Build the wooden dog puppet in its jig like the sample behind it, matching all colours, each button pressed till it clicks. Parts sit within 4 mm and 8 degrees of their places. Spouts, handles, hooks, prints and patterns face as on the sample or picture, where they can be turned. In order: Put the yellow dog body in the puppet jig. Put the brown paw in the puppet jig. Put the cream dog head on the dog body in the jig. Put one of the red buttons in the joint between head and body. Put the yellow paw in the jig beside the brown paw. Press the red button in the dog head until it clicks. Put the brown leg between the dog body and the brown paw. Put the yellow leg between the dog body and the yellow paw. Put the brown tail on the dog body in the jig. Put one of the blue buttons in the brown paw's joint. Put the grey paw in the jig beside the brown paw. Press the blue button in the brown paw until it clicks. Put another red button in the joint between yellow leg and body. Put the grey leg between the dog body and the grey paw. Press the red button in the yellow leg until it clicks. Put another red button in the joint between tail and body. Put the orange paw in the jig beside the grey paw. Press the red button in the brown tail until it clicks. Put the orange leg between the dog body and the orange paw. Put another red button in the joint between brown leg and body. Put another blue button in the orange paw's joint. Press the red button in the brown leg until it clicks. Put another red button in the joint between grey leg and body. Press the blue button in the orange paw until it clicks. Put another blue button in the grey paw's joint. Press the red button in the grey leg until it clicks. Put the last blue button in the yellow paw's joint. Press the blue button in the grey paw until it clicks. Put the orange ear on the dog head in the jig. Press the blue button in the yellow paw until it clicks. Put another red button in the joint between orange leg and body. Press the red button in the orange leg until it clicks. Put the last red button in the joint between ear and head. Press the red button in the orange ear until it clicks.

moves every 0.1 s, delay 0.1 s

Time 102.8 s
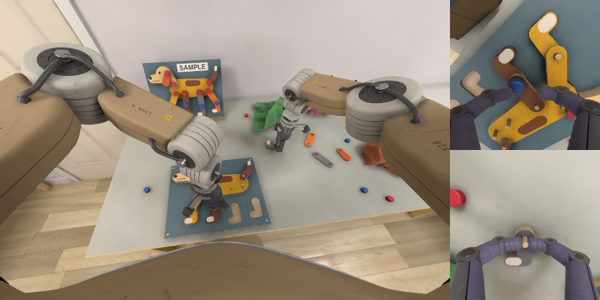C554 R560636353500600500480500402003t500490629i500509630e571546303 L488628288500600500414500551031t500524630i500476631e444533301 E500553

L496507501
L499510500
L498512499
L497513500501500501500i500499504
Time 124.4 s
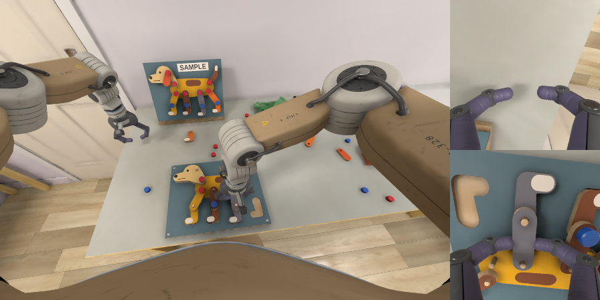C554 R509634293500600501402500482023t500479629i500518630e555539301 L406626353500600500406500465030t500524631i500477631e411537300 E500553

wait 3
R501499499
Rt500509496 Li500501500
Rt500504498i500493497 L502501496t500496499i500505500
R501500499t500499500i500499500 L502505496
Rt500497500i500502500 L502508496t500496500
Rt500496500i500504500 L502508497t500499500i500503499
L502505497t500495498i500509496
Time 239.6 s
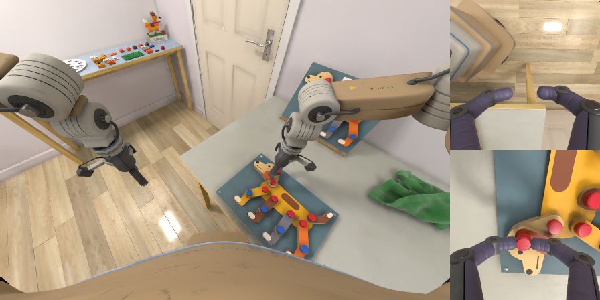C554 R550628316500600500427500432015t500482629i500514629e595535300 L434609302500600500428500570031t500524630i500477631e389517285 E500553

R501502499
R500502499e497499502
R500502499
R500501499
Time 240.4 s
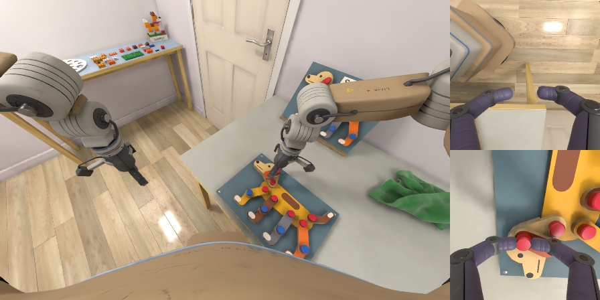C554 R550629317500600500427500432015t500482629i500514629e594534300 L434609302500600500428500570031t500524630i500477631e389516285 E500553

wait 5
Rt500507497i500489494
Rt500501500i500499500
Rt500498500i500502500
Rt500496500i500504500
Rt500493500i500508500
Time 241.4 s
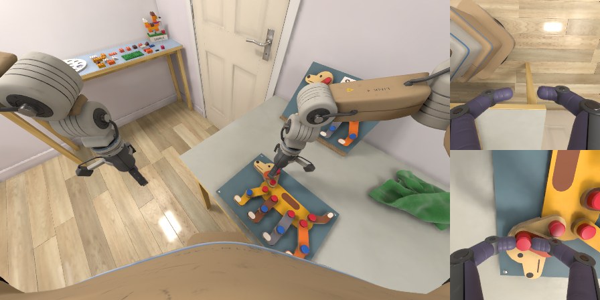C554 R550629317500600500427500432017t500481630i500515630e594534300 L434609302500600500428500570031t500524630i500477631e389516285 E500553

Ri500508501
R501498499t500498500i500505501
hold
hold
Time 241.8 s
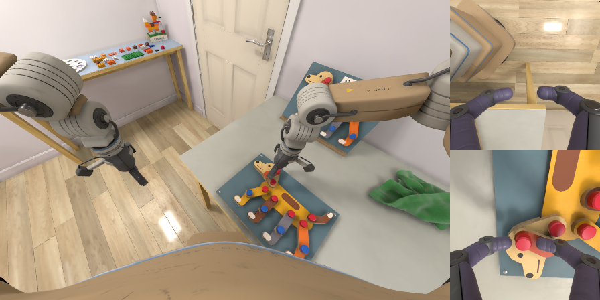C554 R550629316500600500427500432031t500475630i500522630e594534300 L434609302500600500428500570031t500524630i500477631e389516285 E500553

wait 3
R500498499
hold
R500495499
R501490499
R504488502
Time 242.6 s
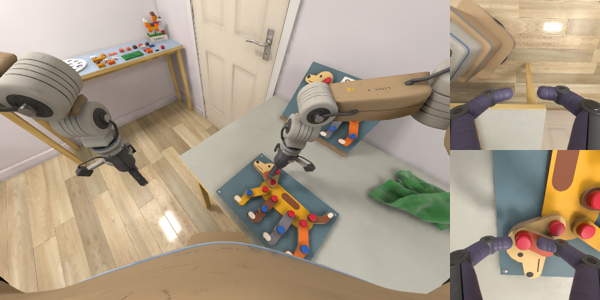C554 R550628317500600500427500432030t500476629i500523630e594534300 L434609302500600500428500570031t500524630i500477631e389516285 E500553

R509491507
R512496509
R510500507
R506504504
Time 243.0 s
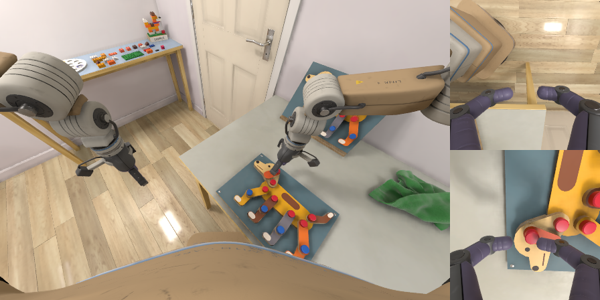C554 R553625319500600500427500432030t500476629i500523630e597532299 L434609302500600500428500570031t500524630i500477631e389516285 E500553

R503508501
R501511499501500499500
R501512499i500502502
R502512499i500504505
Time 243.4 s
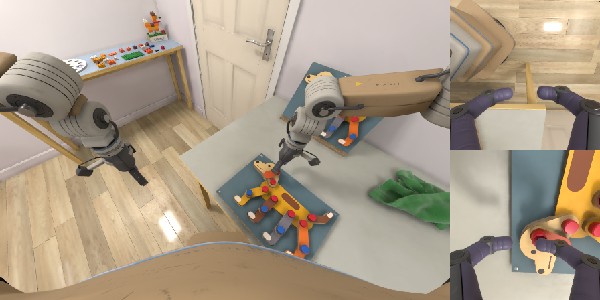C554 R554627321500600500427500432028t500476629i500520626e597533299 L434609302500600500428500570031t500524630i500477631e389516285 E500553

R502511500i500505508
R503511500i500506510
Ri500506511
Ri500507512
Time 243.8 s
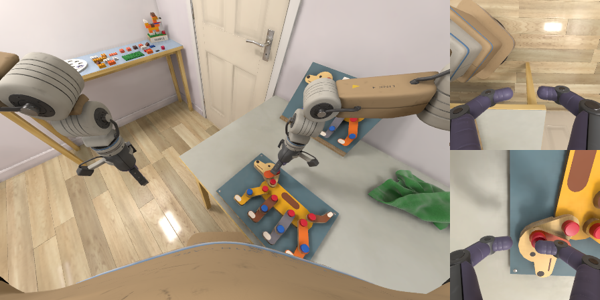C554 R554628321499600500427499431028t500476630i500520623e597534300 L434609302500600500428500570031t500524630i500477631e389517286 E500553

Ri500508513
Ri500509514
R503506500i500510515
R504498500i500511515
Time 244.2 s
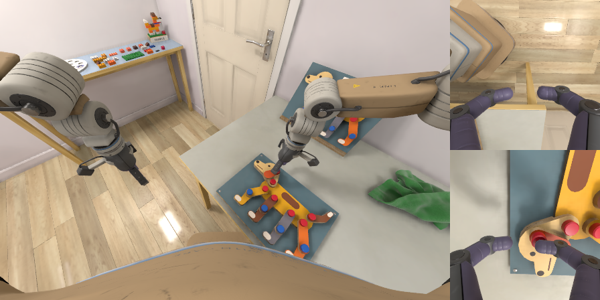C554 R554628321499600499427499431028t500476630i500520625e597534300 L434609302500600500428500570031t500524630i500477631e389517286 E500553

R504492500
R502489499i500510510
R502489496
R504490494i500505502
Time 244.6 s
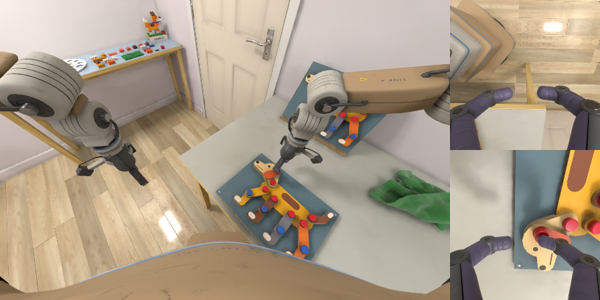C554 R555624321500600500427500432036t500476629i500528638e597532298 L434609302500600500428500570031t500524630i500477631e389516285 E500553

R513490488i500496495e511491494
R525488481i500493492e524482487
R537486473i500494493e535482479
R543484468e543487472
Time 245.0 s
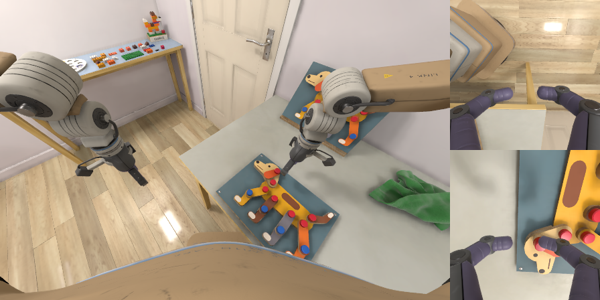C554 R562620315500600501427501432032t500476629i500525633e603527296 L434609302500600500428500570031t500524630i500477631e389516285 E500553

R546484465e546492466
R547484466e544494461
R545484467
R540484470
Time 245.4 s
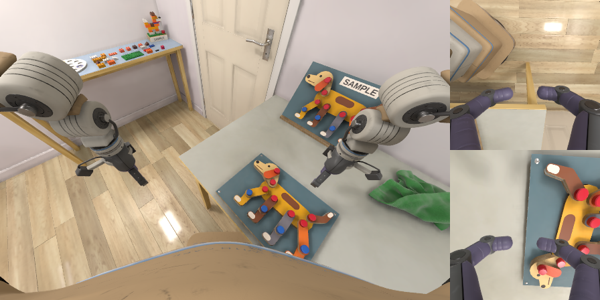C554 R581614302500600501427501432031t500476629i500523631e622523282 L434609302500600500428500570031t500524630i500477631e388516285 E500553

R531487477e523497467
R519491486e512495480
R509494493e504495492
hold
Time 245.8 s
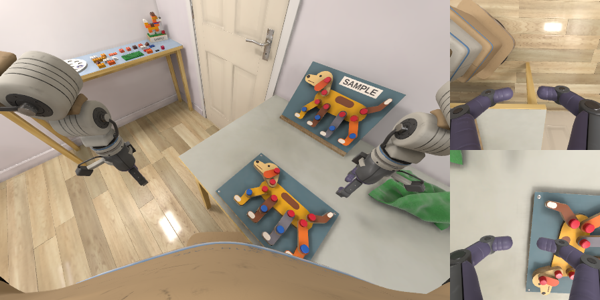C554 R592609295500600501427501432031t500476629i500523631e633522267 L434608302500600500428500570031t500524630i500477631e388516285 E500553

hold
hold
hold
hold
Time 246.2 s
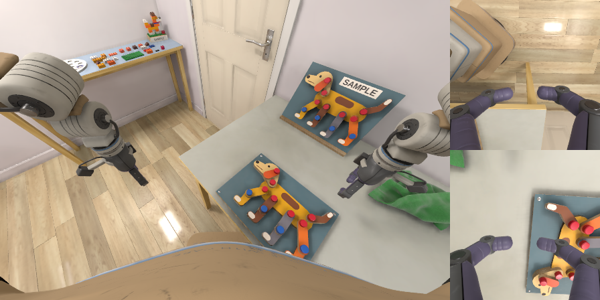C554 R592609294500600500427500432031t500476629i500523631e633522267 L434609302500600500428500570031t500524630i500477631e388517285 E500553

hold
hold
hold
hold
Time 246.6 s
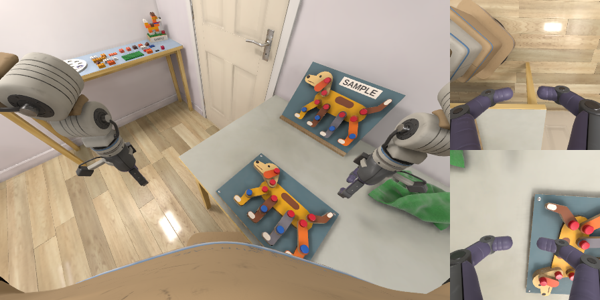C554 R592609294500600500427501432031t500476629i500523631e633522267 L434609302500600500428500570031t500524630i500477631e388517285 E500553

hold
hold
hold
hold
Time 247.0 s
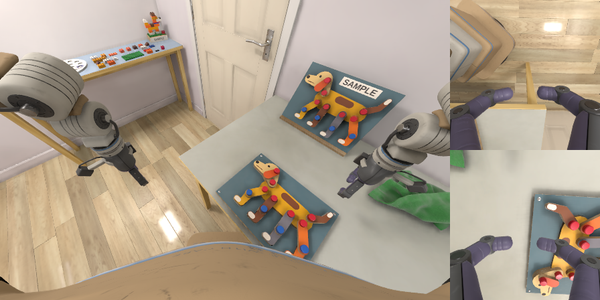C554 R592609294500600500427501432031t500476629i500523631e633522267 L434609302500600500428500570031t500524630i500477631e388517285 E500553

done
